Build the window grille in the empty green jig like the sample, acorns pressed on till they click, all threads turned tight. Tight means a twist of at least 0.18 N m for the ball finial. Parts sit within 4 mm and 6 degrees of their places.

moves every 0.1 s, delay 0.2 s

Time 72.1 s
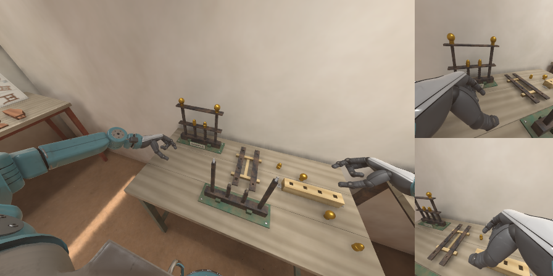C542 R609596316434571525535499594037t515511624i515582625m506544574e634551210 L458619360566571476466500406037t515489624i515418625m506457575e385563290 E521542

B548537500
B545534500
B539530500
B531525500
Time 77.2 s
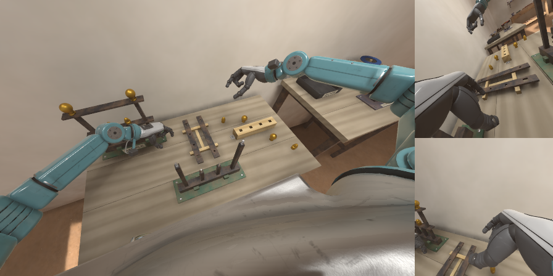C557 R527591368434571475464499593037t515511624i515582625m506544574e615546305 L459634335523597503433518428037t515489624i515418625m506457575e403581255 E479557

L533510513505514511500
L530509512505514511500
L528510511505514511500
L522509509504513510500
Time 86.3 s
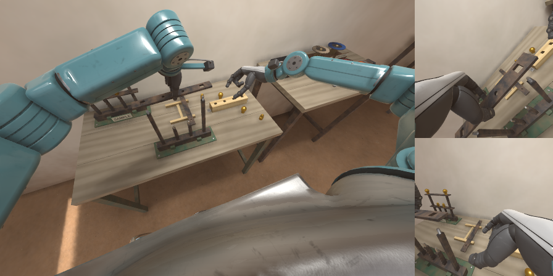C557 R527591368434571475464499593037t515511624i515582625m506544574e615546304 L472579348487599495536500407013t515473624i515434625m506455563e428542285 E479557

hold
L500500500
L500502499
L500504499
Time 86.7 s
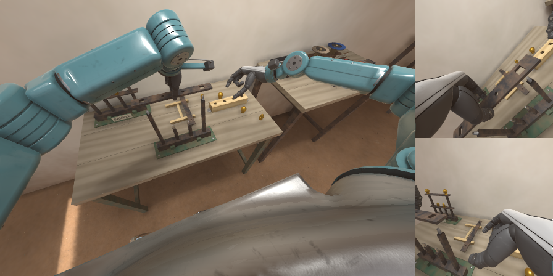C557 R527591368434571475464499593037t515511624i515582625m506544574e615546304 L472579348487599495536500407013t514473624i515434625m506455563e428543285 E479557

L501505499
L501506499
L501507499
L500505499
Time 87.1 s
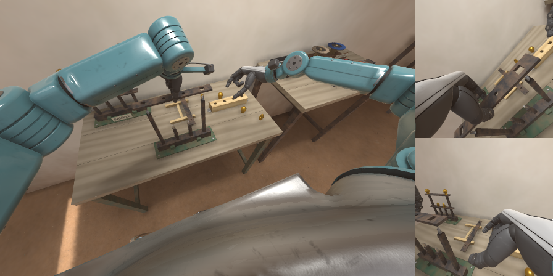C557 R527591368434571475464499593037t515511624i515582625m506544574e615546304 L473581347487599495536500407013t514473624i515434625m506455563e428544285 E479557

L500503499
hold
L500499500
Lt503478493
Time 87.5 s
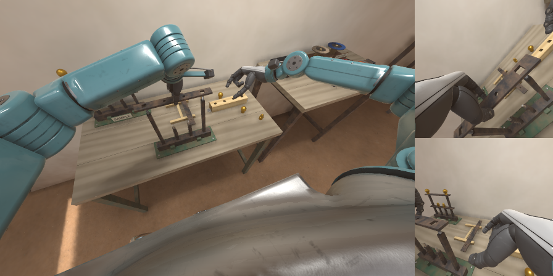C557 R527591368434571475464499593037t515511624i515582625m506544574e615546304 L473584347487599495536500407013t514473624i515434625m506455563e428545285 E479557

hold
hold
L500499500
L501500500
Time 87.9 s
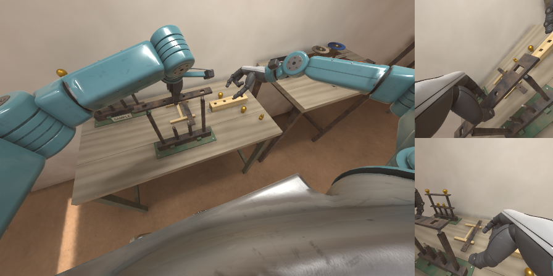C557 R527591368434571475464499593037t515511624i515582625m506544574e615546304 L473584347487599495536500407013t515473624i515434625m506455563e428545285 E479557

L501501500500499501500
L501502499500498501500e502496501
L501502499500498501500e501494501
L501502500e501494501
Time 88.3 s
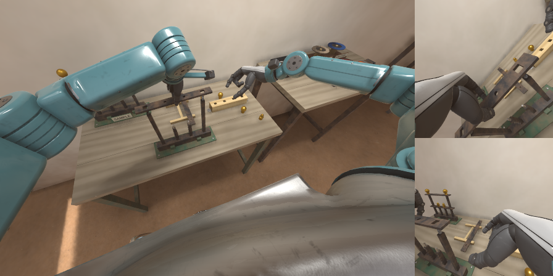C557 R527591368434571475464499593037t515511624i515582625m506544574e615546304 L473585347486599495537500407013t515473624i515434625m506455563e428545285 E479557

L501504500500499500500e500495500
L500504500e501495501
L500504500e499495500
L500504500e499495500
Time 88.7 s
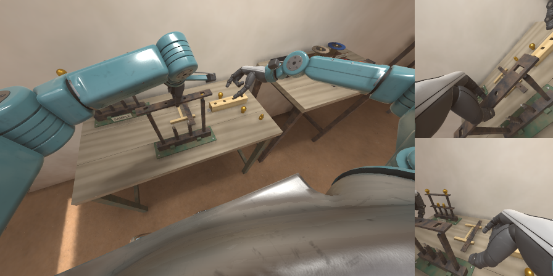C557 R527591368434571475464499593037t515511624i515582625m506544574e615546304 L473587347486599495538501408013t515473624i515434625m506455563e428543285 E479557

L500504500e499497500
L500504500
L500504500
L500504500500500501500
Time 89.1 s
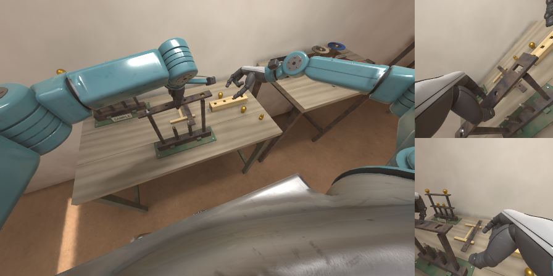C557 R527591368434571475464499593037t515511624i515582625m506544574e615546304 L473589347486599495538501408013t515473624i515434625m506455563e428542285 E479557

L500504499
L501504499
L501504500
L500505500
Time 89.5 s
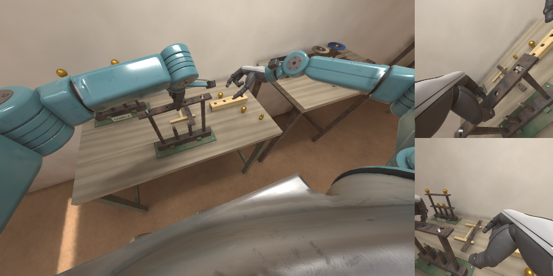C557 R527591368434571475464499593037t515511624i515582625m506544574e615546304 L473591347485599495538501408013t515473624i515434625m506455563e429544285 E479557

L500498500
hold
hold
hold
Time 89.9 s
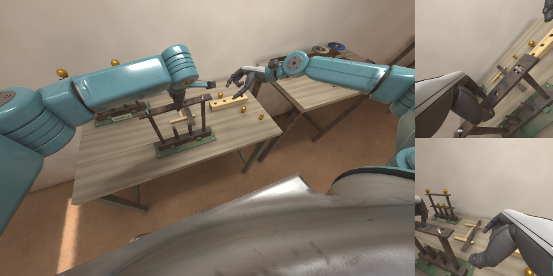C557 R527591368434571475464499593037t515511624i515582625m506544574e615546304 L473591347485599495538501408013t515473624i515434625m506455563e429544285 E479557

hold
hold
L500497500
L500494500
L500491500
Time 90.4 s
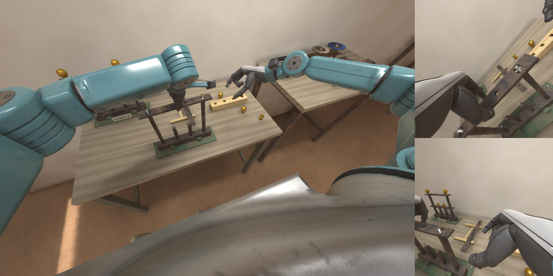C557 R527591368434571475464499593037t515511624i515582625m506544574e615546304 L473591347485599495538501408013t515473624i515434625m506455563e429544285 E479557

L500489500
L500488500
L500488500e500488501
L500489500e500486501
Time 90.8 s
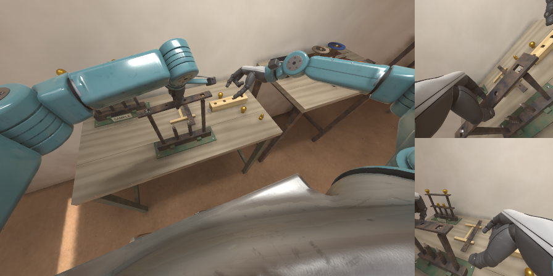C557 R527591368434571475464499593037t515511624i515582625m506544574e615546304 L473588347485599495538501408013t515473624i515434625m506455563e429542285 E479557

L500492499e499488500
L501495499e500493500
Le500497500
hold
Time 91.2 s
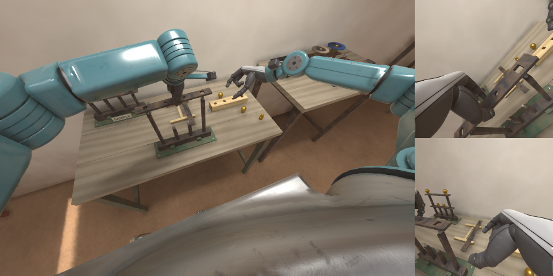C557 R527591368434571475464499593037t515511624i515582625m506544574e615546304 L473585347485599495538501408013t515473624i515434625m506455563e428538285 E479557

hold
L500498500
hold
L500499500
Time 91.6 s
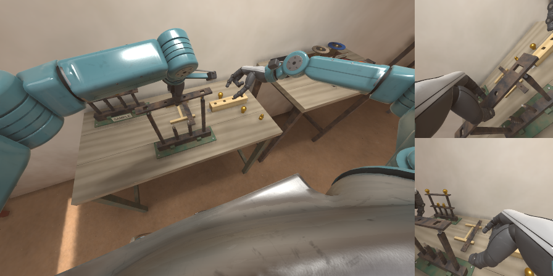C557 R527591368434571475464499593037t515511624i515582625m506544574e615546304 L473585347485599495538501408013t515473624i515434625m506455563e428537285 E479557

L500500500500501500500
L499500500500502500500
L499500500
L500501500500501500500
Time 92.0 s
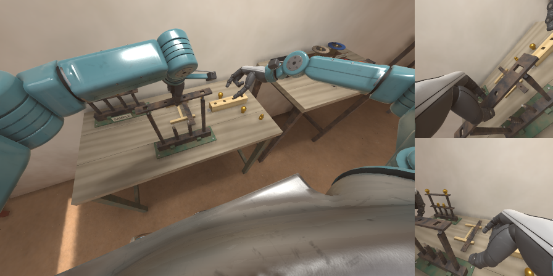C557 R527591368434571475464499593037t515511624i515582625m506544574e615546304 L473585347485599495537501407013t515473624i515434625m506455563e428538285 E479557

L500503500
L500504500500501500500
L500504500
L500504500
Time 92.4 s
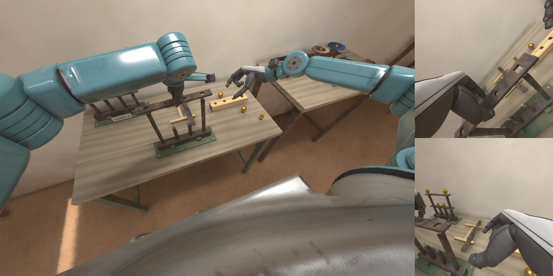C557 R527591368434571475464499593037t515511624i515582625m506544574e615546304 L473587347485599495536501407013t515473624i515434625m506455563e428539285 E479557

L500504499
L500504499
L500504500500500501500
L500504500
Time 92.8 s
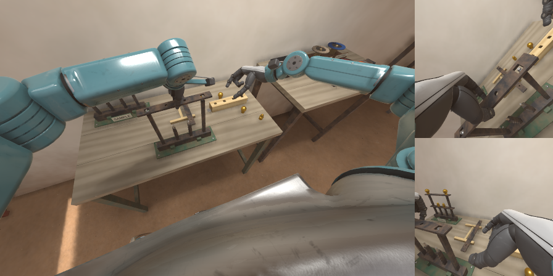C557 R527591368434571475464499593037t515511624i515582625m506544574e615546304 L473589347485599495536501407013t515473624i515434625m506455563e427540285 E479557

L501504500
L501504500
L500504500
L500504499
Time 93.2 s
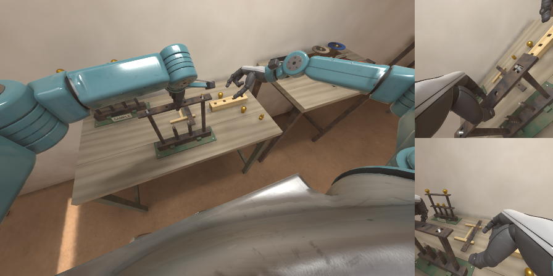C557 R527591368434571475464499593037t515511624i515582625m506544574e615546304 L473591347484599495536501407013t515473624i515434625m506455563e428541285 E479557

L500504500
L501504500
L501503500
L500502500
